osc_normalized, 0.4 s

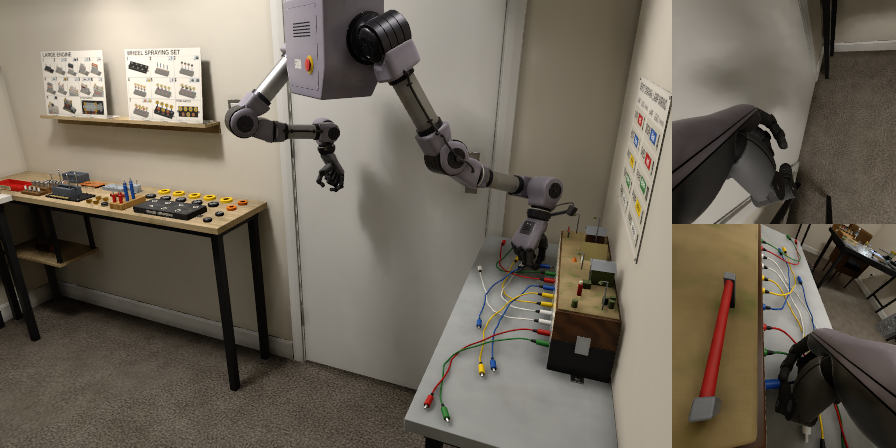R 437 -405 33, 25 -9 -96, -96 -15 -24, 0, tips 14 37 109, 21 51 110, 5 44 66, -12 41 59, -27 39 54. L 89 281 139, -48 3 -87, -87 1 49, 10, tips 15 -29 108, 22 -64 110, 5 -44 74, -11 -40 66, -27 -38 59. Base. Camera -588 -1284 646, 39 85 -35, 91 -42 -3

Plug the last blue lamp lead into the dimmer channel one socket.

[0.042, -0.046, 0.006, 0.000, 0.000, 0.000, 0.99, 0.000, 0.000, 0.000, 0.000, 0.000, 0.000, 0.000, 0.000, -0.008, 0.001, 0.000, -0.008, 0.000, 0.001, -0.007, 0.000, 0.000, 0.000, 0.000, 0.000, 0.000, 0.78, 0.000, 0.000, 0.000, 0.000, 0.000, 0.000, 0.000, 0.000, 0.000, 0.000, 0.000, 0.000, 0.000, 0.000, 0.000, 0.000, 0.002, 0.001]
